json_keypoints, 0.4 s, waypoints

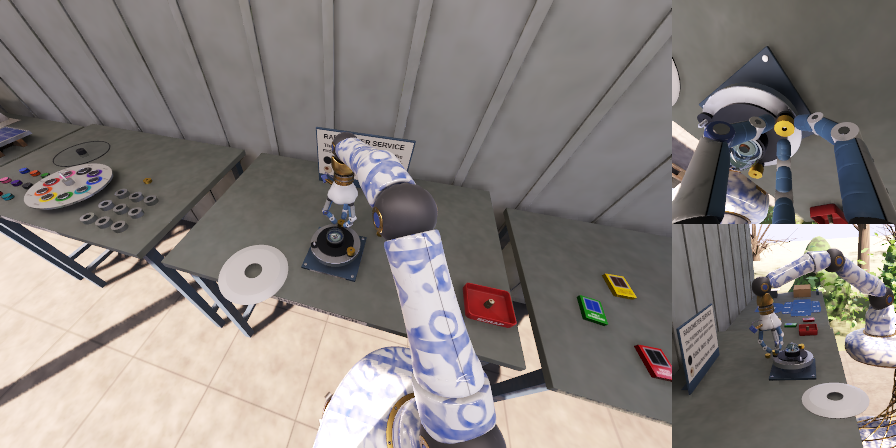R 536 311 95, -12 0 -99, 43 -90 -5, 28, tips 0 -21 146, 18 12 146, -20 11 147. Base. Head 17 48. Camera 15 174 674, 64 19 -74, 29 -96 0
{"arm": {"points": [550.7, 310.7, 213.9, 525.6, 332.1, 96.0, 546.4, 289.0, 93.5], "thumb": [0.0, -21.0, 145.6], "index": [18.3, 11.6, 145.8], "middle": [-20.3, 11.5, 146.7]}, "base": [0.0, 0.0, 0.000], "head": [0.289, 0.839]}

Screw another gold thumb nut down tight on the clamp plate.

{"arm": {"points": [551.0, 310.3, 213.8, 511.7, 314.1, 97.7, 561.4, 306.1, 91.6], "thumb": [0.0, -23.0, 146.6], "index": [19.9, 12.0, 146.8], "middle": [-20.1, 12.0, 147.1]}, "head": [0.287, 0.839]}
